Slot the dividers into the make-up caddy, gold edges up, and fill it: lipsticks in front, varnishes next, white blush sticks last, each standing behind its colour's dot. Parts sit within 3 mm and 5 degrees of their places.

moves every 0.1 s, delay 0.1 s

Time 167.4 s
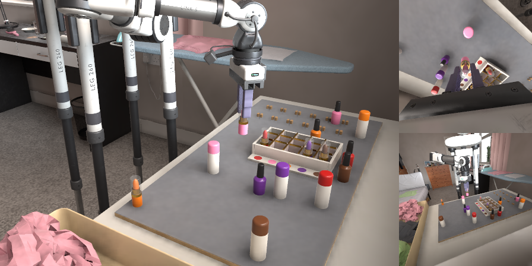C525 R529589465500600500476500597023e441518455

R542500532e549516489
R541501531e548513493
R536507527e544506498
R528512521e535506500
R516513511e520506500
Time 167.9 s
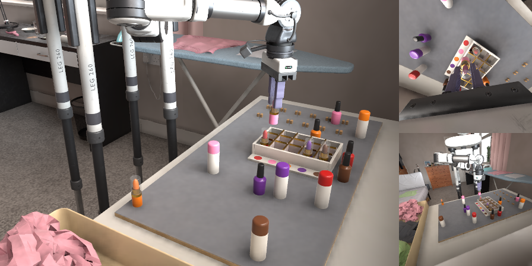C525 R551591481500600499476500597023e466522452

R505512503e506505499
R500507500
hold
hold
hold
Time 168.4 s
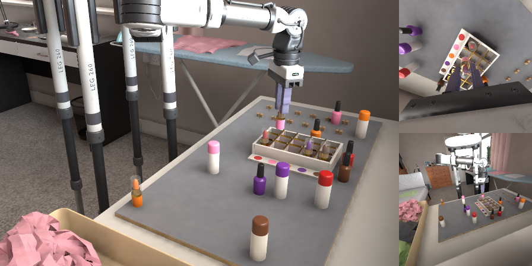C525 R555595484500600500476500597023e472525451

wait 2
R501508500501500500500
R501519500
R501532499
R500539500e505518497
R500538500e506517498
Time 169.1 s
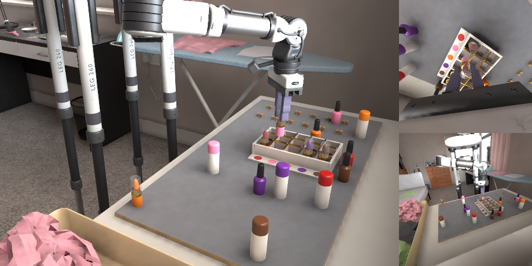C525 R555601484500600500476500597023e473529450

R500531500e503513498
R500519500
R500509500500500500510
R500503500500500500509
hold
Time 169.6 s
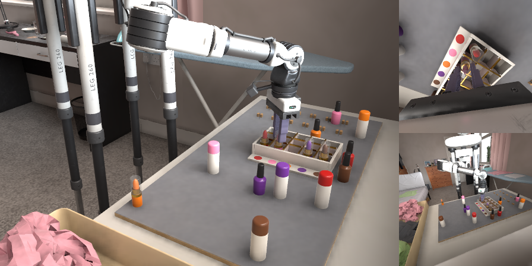C525 R555617484500600500476500597023e475535450

hold
hold
hold
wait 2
R500489500
R500476500
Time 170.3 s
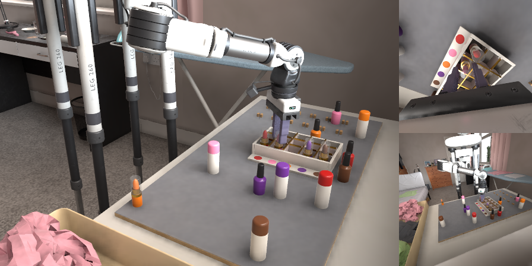C525 R555617484500600501476499597032e475536450

R498464499
R495459497500500500512e489477503
R482467490
R469479482
R459491475e450495501
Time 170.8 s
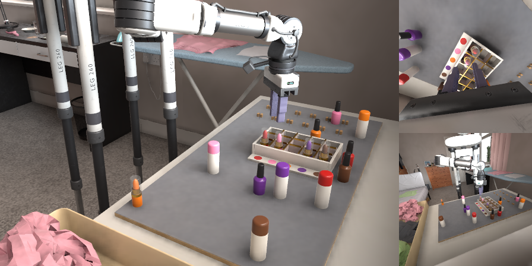C525 R550599481500600500476500597033e468527450

R455498473e447497504
R454500473e446500507
R455500473e448501510
R455500473e449501513
R455501473e451501516
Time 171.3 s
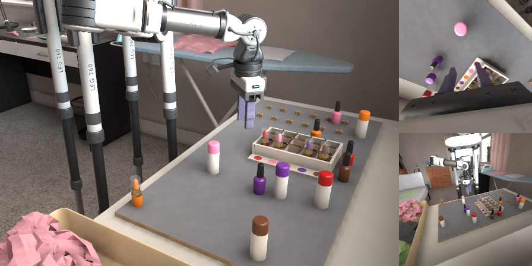C525 R526598466500600501476500597044e440526453

R454501473e453501519
R454500472e455502521
R455499472e459502522
R455500473499500500500e462502524
R455500473e466503524
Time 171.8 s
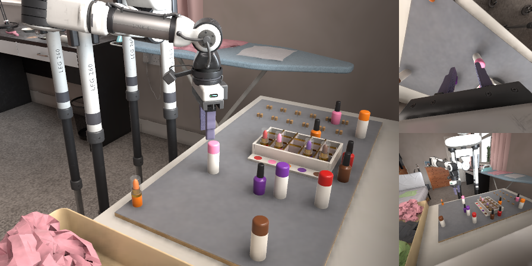C525 R502598451500600501475499597044e415527463

R454500472e469504524
R455500472e473503523
R455501473e475503523
R455502473e477504522
R456505474e482507518
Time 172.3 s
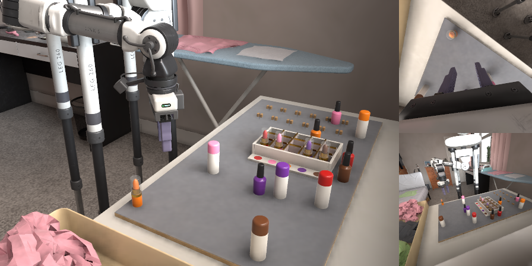C525 R478598437501600501475500597044e398529476

R464514478e487511512
R474522485e492511507
R487521492e497509502
R496514497e500506499
R500507500e500504499
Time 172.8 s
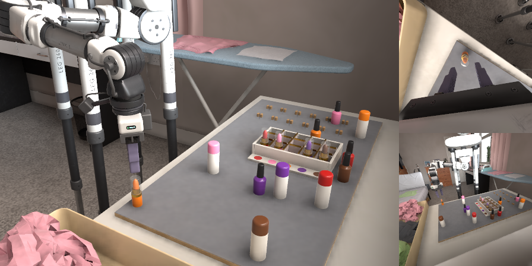C525 R463606428500600501475499597044e392534482

hold
hold
R501500500
hold
hold
R500508500
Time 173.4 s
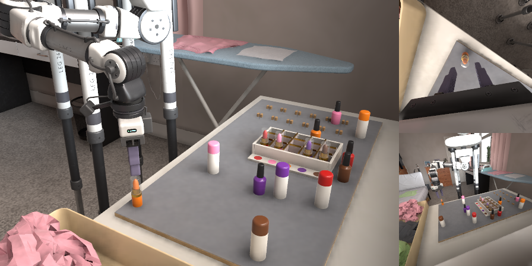C525 R464607428500600500475500597044e392535481

R500517500
R500524499
R500525499
R500519500
R500510501
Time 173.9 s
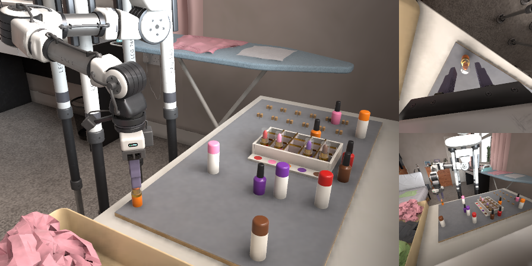C525 R464616428500600501476500597044e392540480

R500503500
hold
R500500500499500500475
hold
hold
